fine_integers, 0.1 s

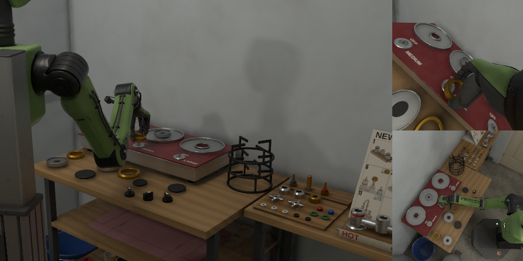R 584 -250 929, -1 -2 -100, 95 -30 -1, 55, tips 16 11 125, 24 81 125, 7 81 125, -10 42 56. Base. Camera -1296 -686 1559, 95 11 -30, 12 -99 2
58442,-25011,92857,25252,18593,-306,5534,1553,1067,12455,2407,8104,12537,655,8099,12507,-1011,4231,5600,0,0,0

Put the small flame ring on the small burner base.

63524,-27295,94348,25586,18065,-177,4038,1673,3578,12049,2272,6695,12354,631,6789,12210,-1009,4197,5652,0,0,1
